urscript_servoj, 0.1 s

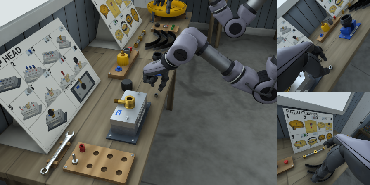R joints 25 -7 123 153 106 -139, 554 -177 1076, 28 18 -94, 62 -78 3, 96, tips 15 -12 123, 26 105 124, 5 106 125, -16 106 122, -40 102 103. L joints 7 4 116 16 -87 -18, 489 245 911, 1 0 -100, -92 39 -1, 13, tips 15 -27 125, 22 -66 126, 5 -43 74, -11 -40 66, -27 -38 59. Torso joints 569. Base. Camera 339 1052 1474, 21 -78 -59, -97 -26 0
servoj([0.4392, -0.1270, 2.1441, 2.6663, 1.8539, -2.4332]) # right
rq_move(0) # right
set_thumb([0.015, -0.012, 0.123]) # right
set_index([0.026, 0.105, 0.124]) # right
set_middle([0.005, 0.106, 0.125]) # right
set_ring([-0.016, 0.106, 0.122]) # right
set_little([-0.040, 0.102, 0.103]) # right
servoj([0.1213, 0.0632, 2.0226, 0.2867, -1.5213, -0.3087]) # left
rq_move(221) # left
set_thumb([0.015, -0.027, 0.125]) # left
set_index([0.022, -0.066, 0.126]) # left
set_middle([0.005, -0.043, 0.074]) # left
set_ring([-0.011, -0.040, 0.066]) # left
set_little([-0.027, -0.038, 0.059]) # left
set_torso([0.569])
set_base([0.000, 0.000, 0.0000])

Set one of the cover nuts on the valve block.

servoj([0.4393, -0.1265, 2.1442, 2.6672, 1.8543, -2.4328]) # right
servoj([0.1041, 0.0522, 1.9859, 0.2662, -1.4741, -0.3028]) # left
rq_move(220) # left
set_index([0.022, -0.067, 0.126]) # left
set_middle([0.005, -0.043, 0.075]) # left
